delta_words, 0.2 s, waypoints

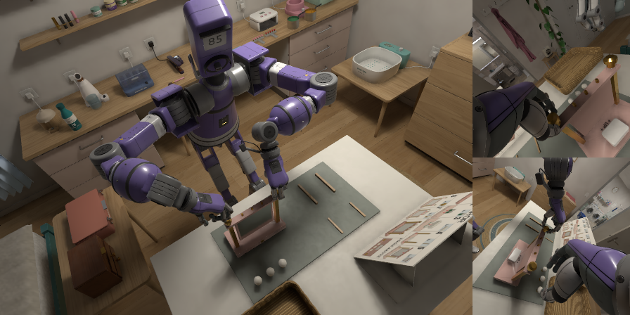R -182 759 411, -5 99 -14, 94 10 31, 40, tips 15 19 124, 24 74 126, 6 74 126, -10 40 66. L 9 839 543, 1 100 -2, -27 2 96, 19, tips 15 -30 124, 24 -64 125, 6 -63 126, -10 -43 56. Base. Camera 1087, -12 75 65, 99 15 0

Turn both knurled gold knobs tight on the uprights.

R right 18 down 24 away 26 tipaway 5 cw 6 tipright 2 close 17t500508498i500495499m500496498r500500500 L right 0 tipaway 0 close 15t503479493i498510497m500512495r500500500 B500500500
